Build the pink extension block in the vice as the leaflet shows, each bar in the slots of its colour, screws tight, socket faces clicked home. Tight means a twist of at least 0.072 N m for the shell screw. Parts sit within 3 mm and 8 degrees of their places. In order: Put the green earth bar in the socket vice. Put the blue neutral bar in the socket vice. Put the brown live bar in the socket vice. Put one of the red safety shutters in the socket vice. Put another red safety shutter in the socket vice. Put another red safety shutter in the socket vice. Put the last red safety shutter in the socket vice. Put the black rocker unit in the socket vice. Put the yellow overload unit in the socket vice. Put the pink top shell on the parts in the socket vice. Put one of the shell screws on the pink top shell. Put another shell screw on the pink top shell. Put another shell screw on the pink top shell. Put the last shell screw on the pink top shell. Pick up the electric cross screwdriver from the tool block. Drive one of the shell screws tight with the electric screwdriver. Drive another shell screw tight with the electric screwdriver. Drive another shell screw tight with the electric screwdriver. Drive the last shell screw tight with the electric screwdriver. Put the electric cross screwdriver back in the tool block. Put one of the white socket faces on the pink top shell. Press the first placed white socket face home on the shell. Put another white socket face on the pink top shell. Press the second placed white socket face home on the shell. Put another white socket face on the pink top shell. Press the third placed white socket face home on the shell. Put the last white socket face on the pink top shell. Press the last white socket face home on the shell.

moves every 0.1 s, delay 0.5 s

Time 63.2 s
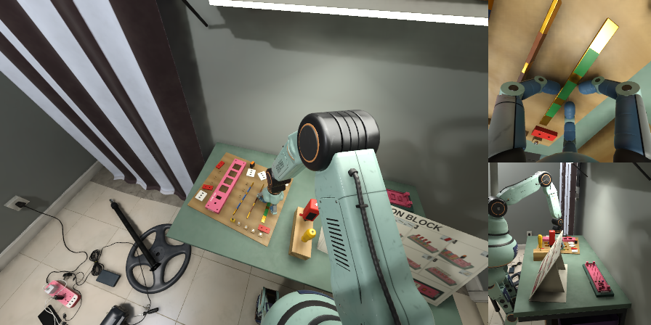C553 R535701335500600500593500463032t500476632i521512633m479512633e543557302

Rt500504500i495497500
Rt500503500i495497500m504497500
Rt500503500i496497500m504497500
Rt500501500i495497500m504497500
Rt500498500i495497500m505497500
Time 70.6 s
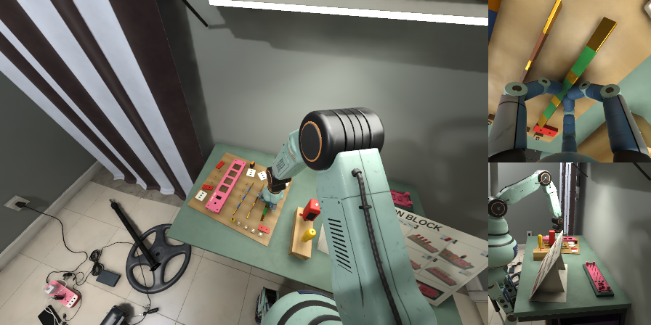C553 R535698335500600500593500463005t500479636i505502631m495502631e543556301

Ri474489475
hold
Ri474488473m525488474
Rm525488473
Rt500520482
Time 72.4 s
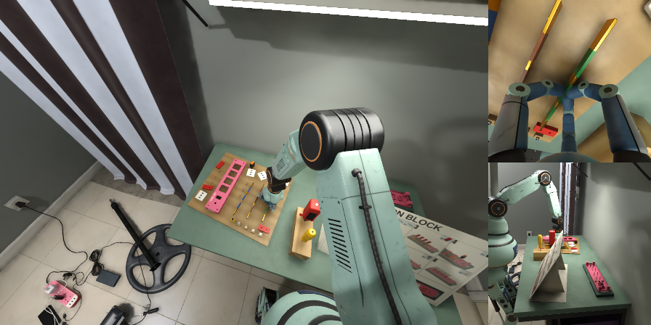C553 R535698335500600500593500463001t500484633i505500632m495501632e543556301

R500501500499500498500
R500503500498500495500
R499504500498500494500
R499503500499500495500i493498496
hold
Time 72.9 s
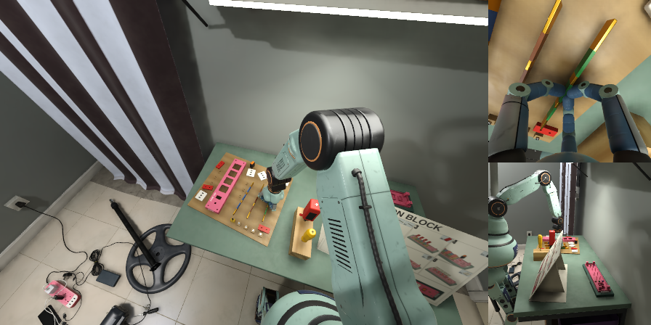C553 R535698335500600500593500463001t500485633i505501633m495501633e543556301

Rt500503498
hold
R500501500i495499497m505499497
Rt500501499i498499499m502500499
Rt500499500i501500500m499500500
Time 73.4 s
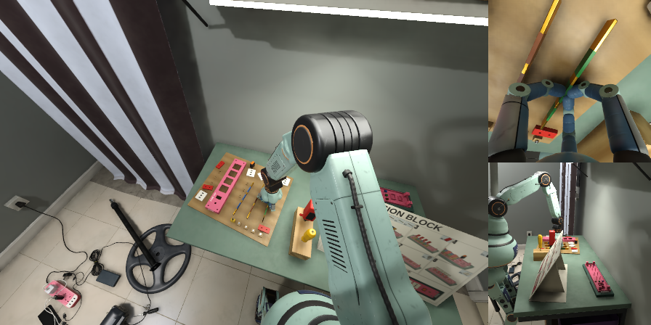C553 R535700335508600498593492463002t500485633i506501633m495501633e540558302

Rt500497500i503501500m497501500
Rt500497500
hold
Rt500496500i506504500m494504500
Rt500499500i507506499m493505500
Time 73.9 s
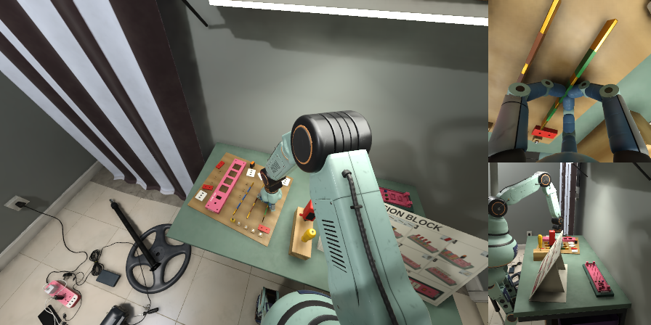C553 R535700335508600498593492463003t500484632i506501634m494502633e540558302

Rt500502500m494505500
hold
Rt500498500i505504500m495504500
hold
hold
Ri501501500
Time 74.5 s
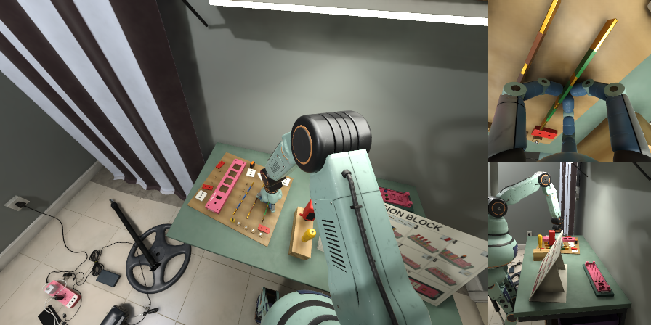C553 R535700335508600498593492463015t500480633i512505633m488505633e540558302

hold
hold
hold
R500493500
R500484500
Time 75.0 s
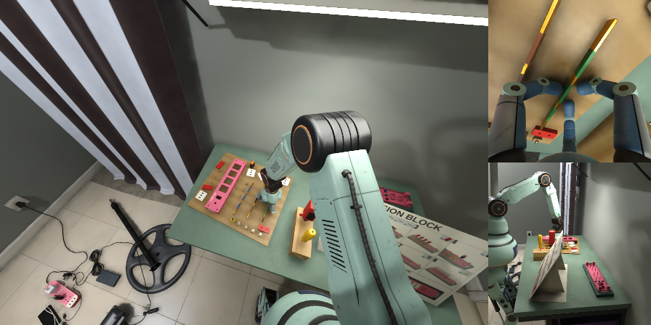C553 R535700335508600498593492463026t500479633i519510633m482510633e540558302

R500477500
R500474500
R500479500
R500487500
R500494500499500500500
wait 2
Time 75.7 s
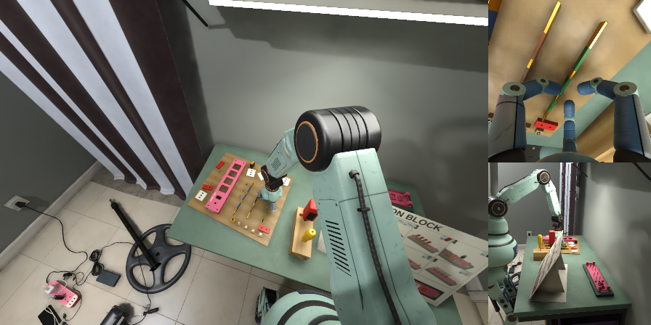C553 R535694335508600498593492463027t500478633i519511633m481510633e541553299

hold
Rt500498502i502501502m498502502
Rt500485511i513508511m487508511
Rt500466516i532519516m468519516
Rt500450512i545526512m455526512
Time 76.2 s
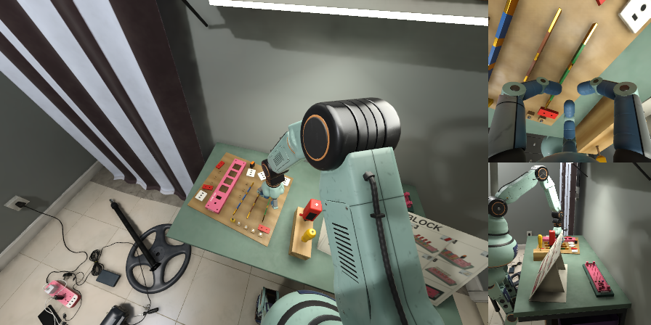C553 R535687335508600497593492463027t500478633i519511633m481510633e541548296

Rt500455503i540523503m460523503
Rt500471498i525514498
hold
hold
hold
R499503501501500503500t500513500i490494500m510494500
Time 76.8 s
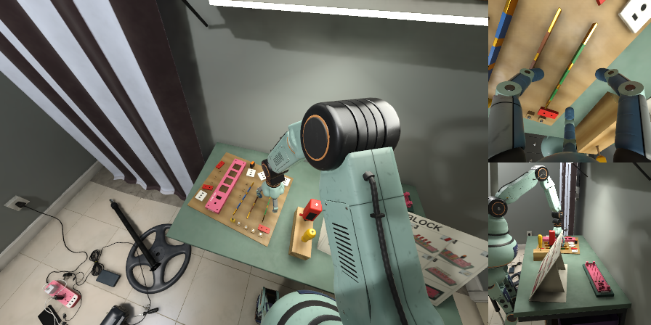C553 R535687335508600497593492463109t500438649i554531650m446531650e541548296

R498506501502500506500
R499511501502499505500i491495499m510495499
R499515500502499504500t500507499i492495499m509495499
R499515500t500505500i491495500m510495500
R500512500t500505500i490494500m511494500
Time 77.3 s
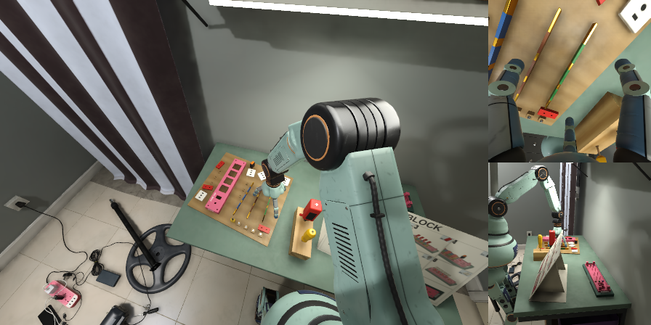C553 R535688335507600497593492463142t500418647i571541647m430540647e541548296

R500508500t500506500i490494500m511494500
R500506499t500508500i490494500m510494500
R500506499t500509500i490494500m510494500
Rt500510501i490494500m510494500
Rt500510501i490494500m510494500
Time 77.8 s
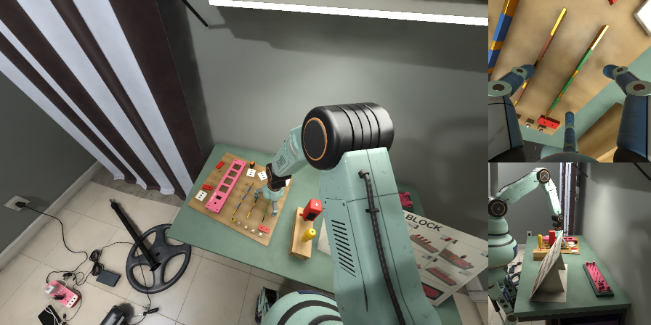C553 R534694335500600500593500464110t500435647i555531647m447531647e543552299

Rt500508501i489494500m510494500
Rt500508500i489494500m510494500
Rt500511500i489494500m510494500
Rt500512500i489494500m510494500
Rt500512500i489494500m510494500
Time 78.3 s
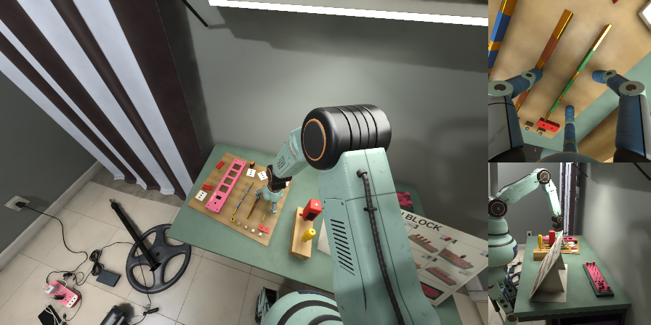C553 R534696335499600501593501464080t500446646i540523647m462522647e543553300

Rt500513500i495497500m505497500
Rt500513500i495497500m504498500
Ri499499500m501499500
Rt500503499i493496498m506496498
Ri498499500m501499500
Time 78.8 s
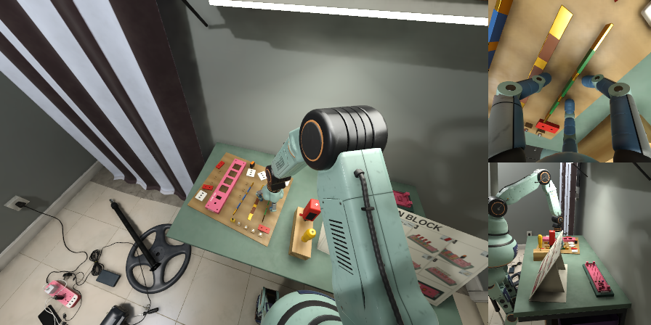C553 R534696335500600500593500464047t500461647i525514647m476514647e543554300

Rt500512500i495497500m504498500
Rt500511501i497498501m503498501
Rt500511500i496498500m504498500
Ri496498500m505497500
Rt500504498i495497498m504498498
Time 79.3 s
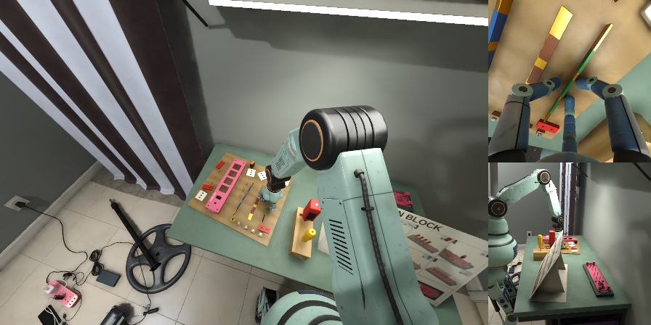C553 R534696335500600500593500464027t500475647i517510646m483510646e543554300

Rt500507497i491495496m508495496
Rt500504500i496497500m504498500
Rt500498501m498501501
Ri498498502
Ri496497500
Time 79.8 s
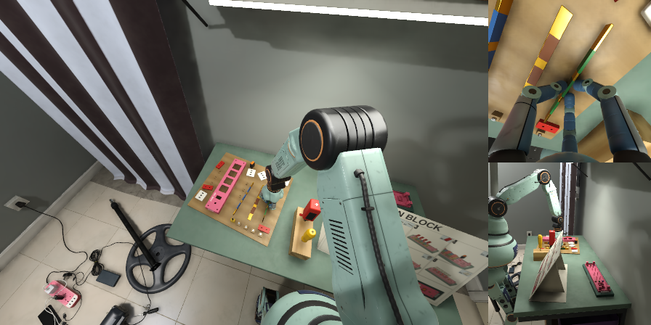C553 R534696335500600500593500464012t500487647i513507647m487507647e543554300

Rt500501499i497498499m499500500
Rt500506498i495496496m506497498
Rt500510496i491494493m511494495
Rt500512494i488492491m514492492
Ri489492492
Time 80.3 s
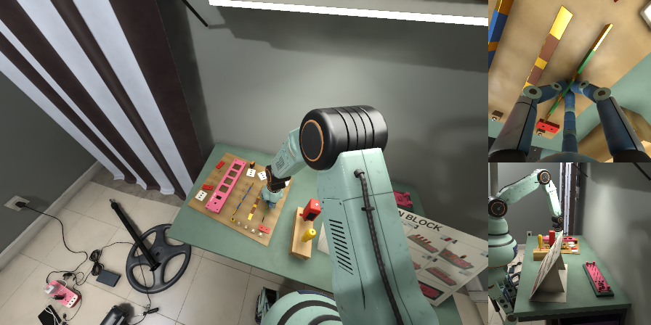C553 R534696335500600500593500464008t500486647i508505647m489507646e543554300

hold
Rt500510495m510494494
hold
hold
R500495500
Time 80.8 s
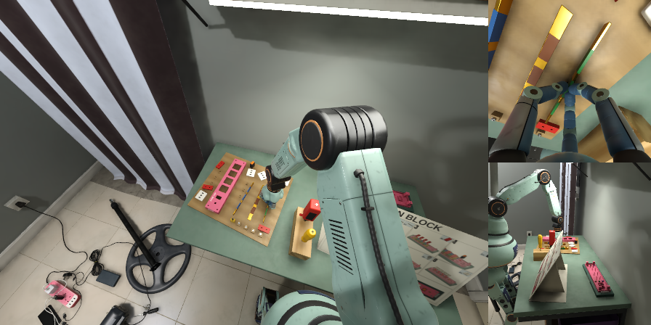C553 R534696335500600500593500464001t500489646i504504645m493505645e543554300

R501488500
R505478500500502500500
R511468501500504500500
R526469503500509500500
R544481506500516500500
R557491507500521500500
